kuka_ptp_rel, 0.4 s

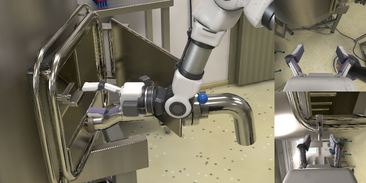R joints 119 22 101 -39 68 90, 728 -308 1121, 95 31 -6, -5 -4 -100, 60. L joints 158 37 124 56 -14 54, 546 269 1191, 54 -55 -64, -74 -67 -5, 96. Torso joints 767. Camera 161 429 1687, 44 -74 -51, -88 -48 -5

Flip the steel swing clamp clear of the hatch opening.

R: PTP_REL {A1 -0.77, A2 -1.04, A3 -1.36, A4 1.15, A5 0.59, A6 1.17}
L: PTP_REL {A1 0.02, A2 0.07, A3 0.02, A4 -0.12, A5 0.05, A6 0.09}
